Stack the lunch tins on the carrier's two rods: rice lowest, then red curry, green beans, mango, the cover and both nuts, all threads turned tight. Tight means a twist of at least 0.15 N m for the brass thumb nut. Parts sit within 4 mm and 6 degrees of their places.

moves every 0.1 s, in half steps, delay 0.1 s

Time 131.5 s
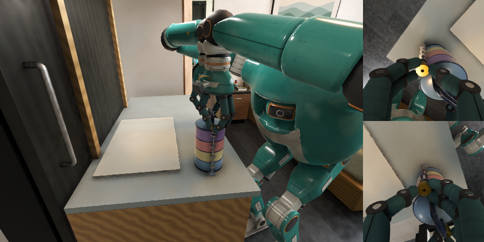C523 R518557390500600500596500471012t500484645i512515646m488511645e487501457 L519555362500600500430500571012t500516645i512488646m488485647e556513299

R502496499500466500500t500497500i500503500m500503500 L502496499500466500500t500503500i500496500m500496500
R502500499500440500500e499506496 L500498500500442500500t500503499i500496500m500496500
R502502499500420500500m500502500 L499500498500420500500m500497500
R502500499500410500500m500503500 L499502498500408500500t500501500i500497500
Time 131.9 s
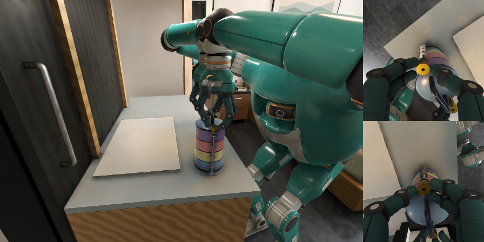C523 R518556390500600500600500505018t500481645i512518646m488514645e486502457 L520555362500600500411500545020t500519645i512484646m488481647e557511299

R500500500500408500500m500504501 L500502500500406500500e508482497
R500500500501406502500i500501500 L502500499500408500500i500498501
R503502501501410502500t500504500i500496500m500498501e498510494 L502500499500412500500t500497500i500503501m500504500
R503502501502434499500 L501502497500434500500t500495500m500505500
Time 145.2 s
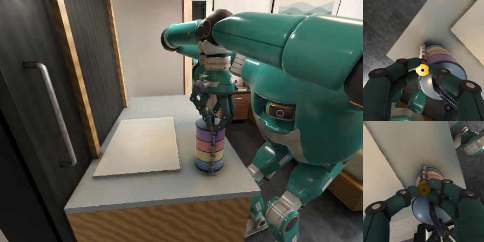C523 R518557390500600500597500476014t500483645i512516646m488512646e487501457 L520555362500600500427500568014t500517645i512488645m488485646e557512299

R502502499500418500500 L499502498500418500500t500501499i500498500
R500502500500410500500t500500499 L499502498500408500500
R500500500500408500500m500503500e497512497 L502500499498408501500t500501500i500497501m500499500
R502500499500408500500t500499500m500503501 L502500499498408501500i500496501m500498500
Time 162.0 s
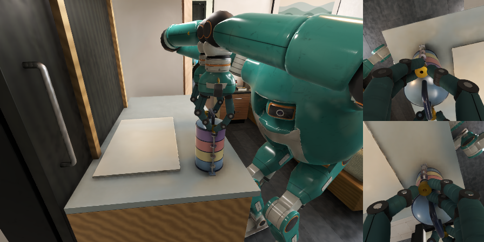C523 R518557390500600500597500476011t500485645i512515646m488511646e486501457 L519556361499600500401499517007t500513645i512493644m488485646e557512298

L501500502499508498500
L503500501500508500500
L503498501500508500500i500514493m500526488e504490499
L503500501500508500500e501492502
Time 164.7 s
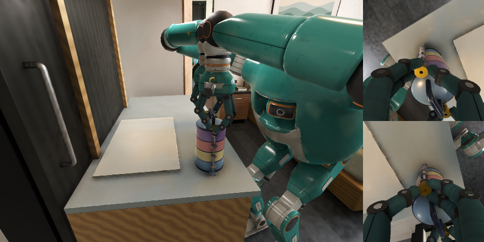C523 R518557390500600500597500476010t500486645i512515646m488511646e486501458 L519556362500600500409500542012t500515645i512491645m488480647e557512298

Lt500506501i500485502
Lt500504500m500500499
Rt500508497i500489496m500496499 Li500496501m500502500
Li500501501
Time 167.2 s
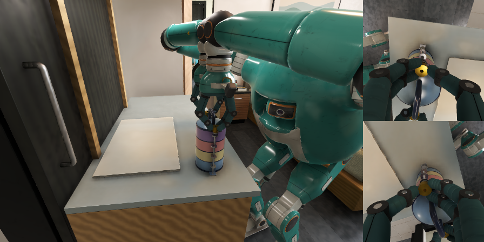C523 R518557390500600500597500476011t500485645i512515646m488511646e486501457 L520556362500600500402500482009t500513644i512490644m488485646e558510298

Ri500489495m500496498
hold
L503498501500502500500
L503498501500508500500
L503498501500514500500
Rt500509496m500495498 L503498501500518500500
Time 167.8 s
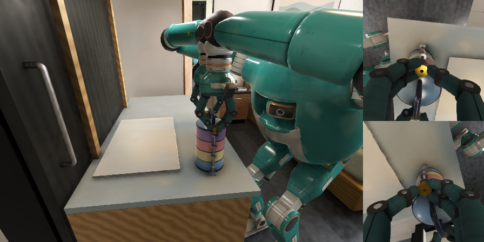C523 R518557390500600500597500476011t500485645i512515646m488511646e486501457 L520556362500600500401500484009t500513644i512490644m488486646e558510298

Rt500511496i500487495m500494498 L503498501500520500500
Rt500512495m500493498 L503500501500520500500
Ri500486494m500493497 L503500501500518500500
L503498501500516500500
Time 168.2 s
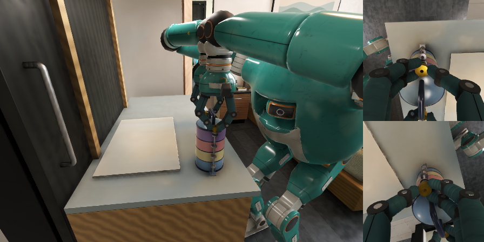C523 R518557390500600500597500476010t500486645i512515646m488511646e486501457 L520556362500600500400500497009t500513644i512489645m488486645e558511298

Rt500507497i500490496m500496499 L503498501500512500500
Rm500497499 L503498501500508500500
L500500500500498500500
Rt500508497
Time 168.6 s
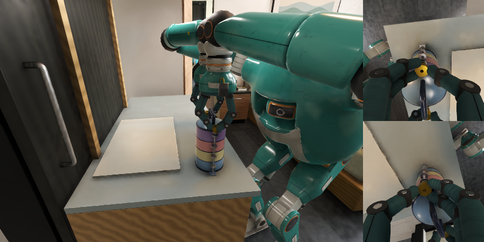C523 R518557390500600500597500476011t500485645i512515646m488511646e486501457 L520556362500600500400500504009t500513644i512489645m488486645e557511298

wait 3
Rt500505498i500494498m500498499 Lt500476487i500515494m500520491
Rt500501500i500499500m500499500 Lt500479490i500512496m500517493
Rt500499500i500501500m500501500 Lt500482492i500510496m500515494
Rt500497500i500502500m500503500 Lt500484493i500509497m500514495
Rt500496500i500503500m500504500 Lt500485493i500508497m500513495
Ri500503500 Lt500486494i500507497m500512495
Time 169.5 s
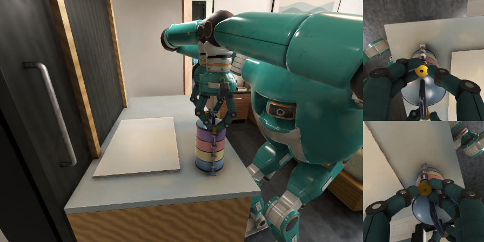C523 R518557390500600500597500476014t500483645i512517646m488513646e486501457 L520556362500600500400500502010t500514644i512489645m488485646e557511298

Rm500503500
Lt500487495i500506498
Ri500499500
Lm500511496
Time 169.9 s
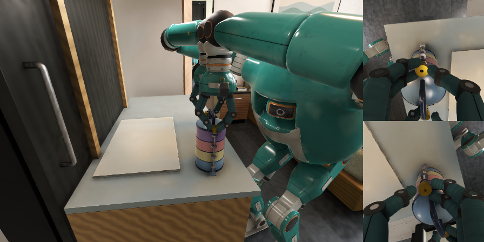C523 R518557390500600500597500476020t500480645i512519646m488516646e486501457 L520556362500600500400500502010t500514645i512488645m488485646e557511298

Lt500488495i500505498
Lt500489495m500510496
Li500504498
R502500499500494500500m500499500 Lt500490496i500504499
R503498501500480500500
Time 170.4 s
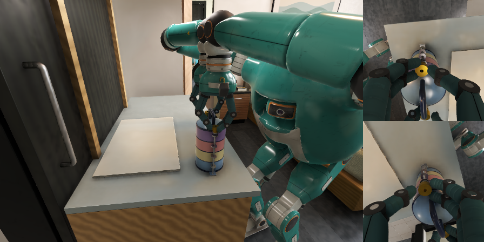C523 R518557390500600500597500476020t500480645i512518646m488516646e486501457 L520556362500600500400500503010t500514645i512488645m488485646e557511298

R503496501500458500500m500502501 Lt500489495
R502498499500432500500i500501500
R502502499500412500500e497514492
R502502499500406500500t500499500m500502500
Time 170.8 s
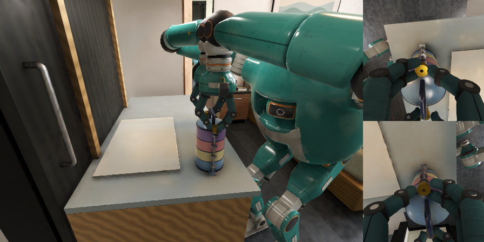C523 R519556390500600500600500507020t500480645i512518646m488517646e486503457 L520556362500600500400500503010t500514645i512488646m488485646e557511298

R502502499501416502500t500501500m500499500
R502502499501444502500t500506498i500496499m500495498
R500502500500472500500t500501500i500499500m500499500
Rt500508497i500494498m500494498
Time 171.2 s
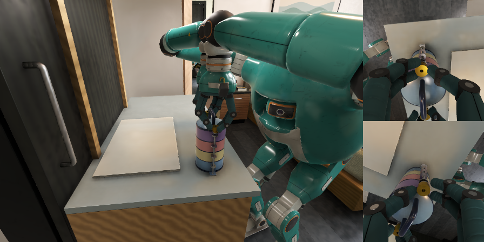C523 R519557390500600500580500560020t500481645i512519646m488517646e485506456 L520556362500600500400500503010t500514645i512488646m488485646e557511298

R500500500t500513495i500491497m500491497
Rt500517493i500488496m500488496
Rt500522489i500484494m500485494
Rt500527485i500480491m500482492
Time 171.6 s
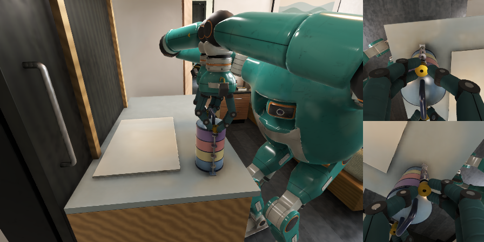C523 R519557390500600499577500564012t500484644i512515645m488512645e485507456 L520556362500600500400500503010t500514645i512488646m488485646e557511298

hold
Rt500528484i500479491m500482492
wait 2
R503498501502508499500
R501498502502516499500
R501498502500518500500
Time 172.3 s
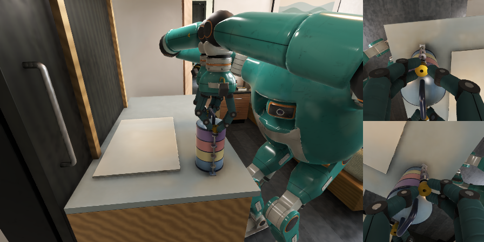C523 R519557390500600500579500561009t500486644i512514645m488510645e485507456 L520556362500600500400500503010t500514644i512488646m488485646e557511298

R501498502498518501500
R501498502500518500500e503488503
R501498502500518500500
R501498502500514500500
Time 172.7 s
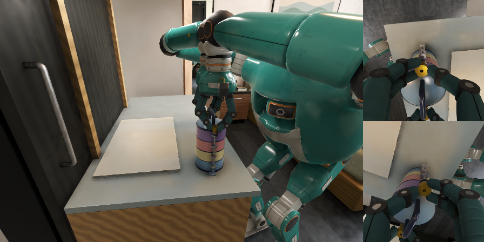C523 R519557390500600500586500551009t500486644i512514645m488510645e485506456 L520556362500600500400500503010t500514645i512488646m488485646e557511298

R501498502500510500500
R501498502501508502500
R501498502501508502500
R501498502500508500500
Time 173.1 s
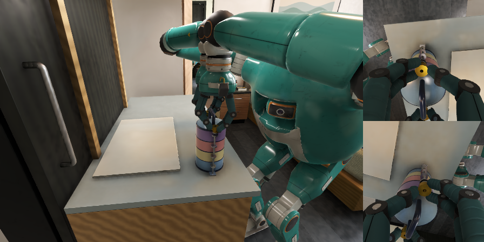C523 R519557390500600500589500546009t500486644i512514645m488510645e485505456 L520556362500600500400500503010t500514645i512488646m488485646e557511298

R501498502500508500500
R501498502500508500500
R501498502500508500500
R501498502500506500500
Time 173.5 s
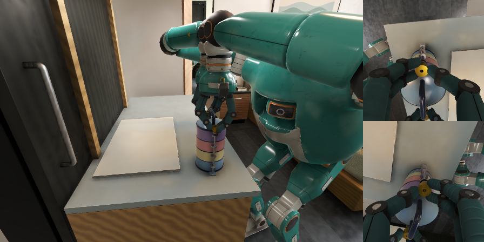C523 R519557390500600500591500541009t500486644i512514645m488510645e485505456 L520556362500600500400500503010t500514645i512488646m488485646e557511298

R501498502500506500500
R501498502500508500500i500478489m500482491
R501498502500510500500
R501498502500512500500
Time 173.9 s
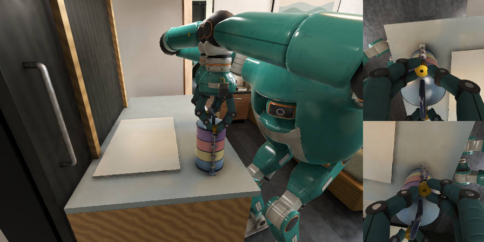C523 R519557390500600500593500538009t500486644i512513645m488510645e485505456 L520556362500600500400500503010t500514645i512488646m488485646e557511298

R501498502500516500500
R501498502500514500500
R501498502501510502500
R501498502501508502500
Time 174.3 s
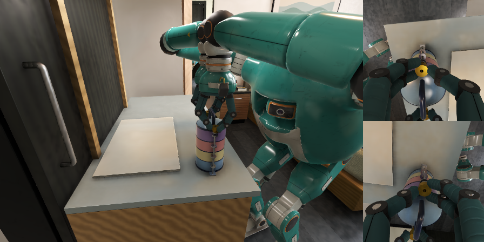C523 R519557390501600500596499530009t500486644i512513645m488510645e485505456 L520556362500600500400500503010t500514645i512488646m488485646e557511298

R501498502500506500500
R501498502500508500500
R500498500500508500500
R500498500500508500500
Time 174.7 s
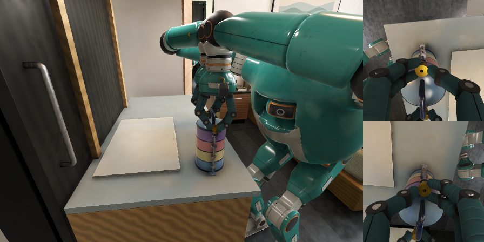C523 R519557390500600500597500526009t500486644i512513645m488510645e485504456 L520556362500600500400500503010t500514645i512488646m488485646e557511298

hold
R501498502500506500500
R501498502500508500500
R501498502500508500500
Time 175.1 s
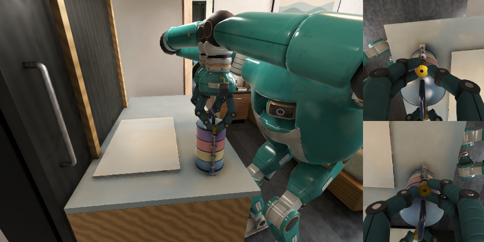C523 R519557390501600500598499522009t500486644i512513645m488510645e485504456 L520556362500600500400500503010t500514645i512488646m488485646e557511298

R500498500501506502500
R500498500501504502500
hold
hold
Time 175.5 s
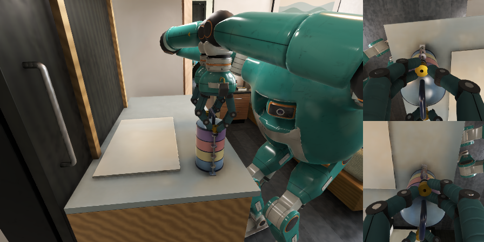C523 R519557390500600500598500519009t500486644i512514645m488510645e485504456 L520556362500600500400500503010t500514645i512488646m488485646e557511298

hold
hold
R500496500
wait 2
R500496500498510501500
R500496500498518501500
R500496500500518500500
R500496500500518500500
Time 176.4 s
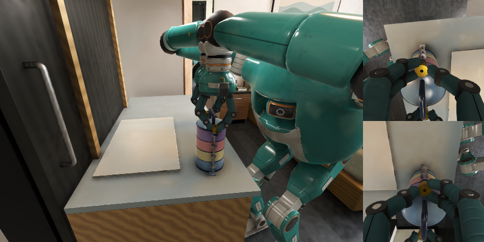C523 R519557390500600500599500513009t500486644i512514645m488510645e485504456 L520556362500600500400500503010t500514645i512488646m488485646e557511298

R500496500500518500500
R500496500500518500500e502490506
R500496500500518500500
R500496500498516501500
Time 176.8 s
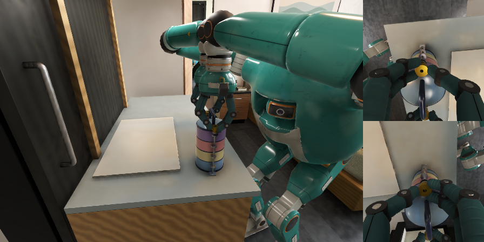C523 R519557390500600500600500502009t500486644i512513645m488511645e486503457 L520556362500600500400500503010t500514645i512488646m488485646e557511298

R499498498498516501500
R499498498500518500500
R499496498500518500500
R500498500500516500500
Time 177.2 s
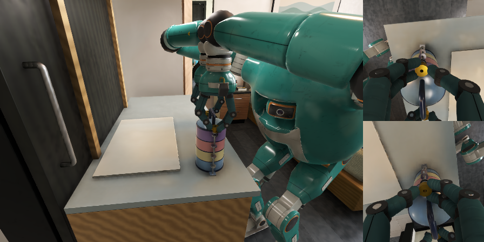C523 R518557390500600500599500490009t500486644i512514645m488512645e486502457 L520556362500600500400500503010t500514645i512488646m488485646e557511298

R500498500500510500500
Rt500526485i500477488
hold
hold
R500498500500512500500
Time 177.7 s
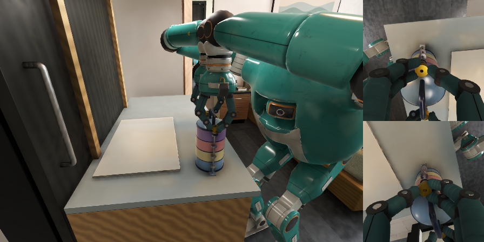C523 R518557390500600500598500481009t500486644i512514645m488510645e486502457 L520556362500600500400500503010t500514645i512488646m488485646e557511298

R500498500500520500500
R500498500501514502500
R500498500501506502500
hold
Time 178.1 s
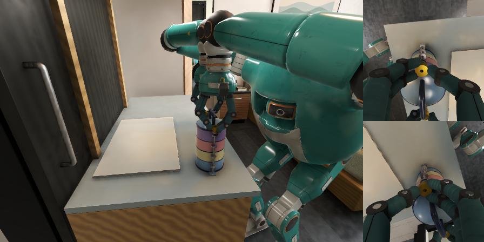C523 R518557390500600500596500472009t500486644i512514645m488510645e486502457 L520556362500600500400500503010t500514645i512488646m488485646e557511298

hold
Rt500514494i500488495m500491496 Lt500495498i500502499m500506498
Rt500499500i500499500m500499500 Lt500501500i500501500m500501500
Rt500499500i500501500m500501500 Lt500501500i500498500m500498500
Rt500498500i500502500m500502500 Lt500502500i500497500m500497500
Rt500497500i500503500m500503500 Lt500503500i500495500m500496500
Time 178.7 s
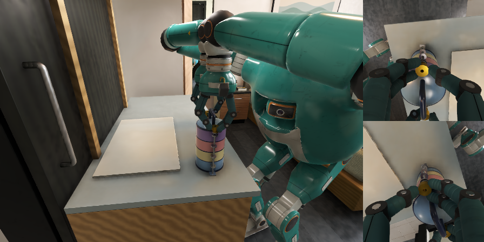C523 R519557390500600500596500472012t500484644i512515646m488512645e486501457 L520556362500600500400500503013t500516645i512488646m488484646e557511298

Ri500503500m500503500 Lt500505500i500492500m500494500
Rt500497500i500503500m500503500 Lt500506500i500493501
Rt500499500 Lm500498500
Rt500499500m500504500
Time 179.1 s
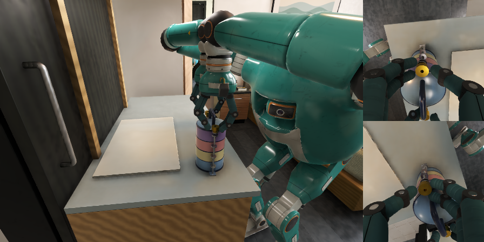C523 R518557390500600500596500471018t500482644i512518646m488515645e486501457 L520556362500600500400500503021t500519645i512482646m488480646e557511298

Rt500498501m500505501
R500488500t500497501i500502501m500505501 L500488500i500498500m500499500
R501468502t500497501m500504501 L501466497
R505448513t500490501i500509501m500510501e510470516 L511446494t500509500i500490500m500491500
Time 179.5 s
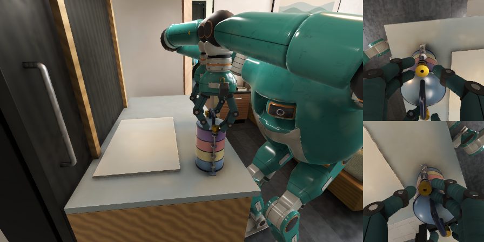C523 R518557390500600500596500471022t500480645i512520646m488519646e486501457 L520556362500600500400500503027t500523645i512479646m488478646e557511298

R511432530t500483500i500517500m500517500e515462531 L528432488t500516500i500484500m500484500e525450491
R518436553t500484500e515466548 L550436480e546442480
R526454574m500511500e514478565 L576454475e558458467
R526470576e513486567 L578470475e558478465
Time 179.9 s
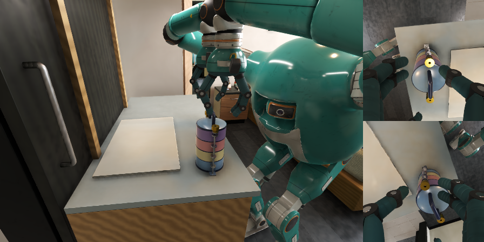C523 R520543397499600500596500471051t500465646i512533647m488533647e489494463 L526542359499600500400499503052t500535645i512466647m488466646e563501296

R524480562e513490555 L563480480
R514488540 L540488488
R506496517 L517496494
hold
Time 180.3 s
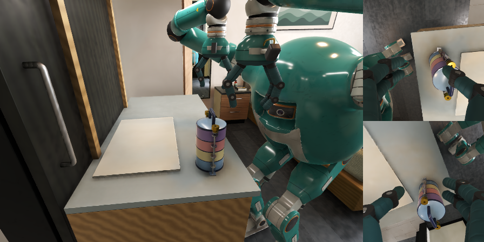C523 R525538410499600500596501471059t500461645i512538646m488538647e492492475 L540537355499600500400499503059t500539645i512462646m488462646e573498290

hold
hold
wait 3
R500502500
hold
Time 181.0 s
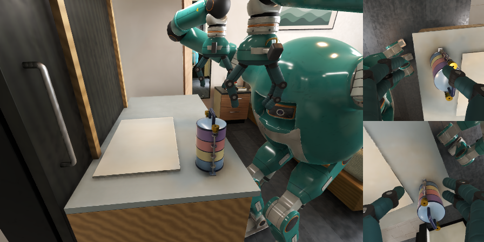C523 R526538410500600500596500471060t500461645i512538646m488538647e492492475 L540537354500600500400500503059t500539645i512462646m488462646e573498290

hold
hold
hold
hold
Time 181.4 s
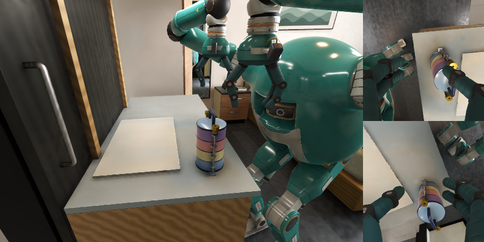C523 R526538410500600500596500471060t500461645i512538646m488538647e492492475 L540537354500600500400500503059t500539645i512462646m488462646e573498290

hold
hold
hold
hold
